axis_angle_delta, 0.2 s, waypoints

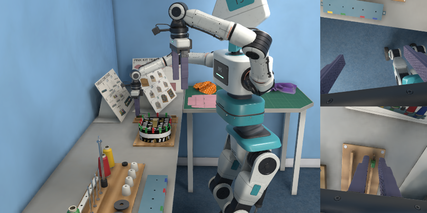R 528 -488 43, 0 0 -100, -27 -96 0, 21. L 430 329 463, 0 0 -100, 0 -100 0, 128. Base. Camera 705 1496 790, -15 -93 -34, -98 18 -4

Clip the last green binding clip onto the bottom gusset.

right rotation: -0.40 -0.80 -0.44 0.1; gripper: 0.0
base: 0.0 0.0 0.0
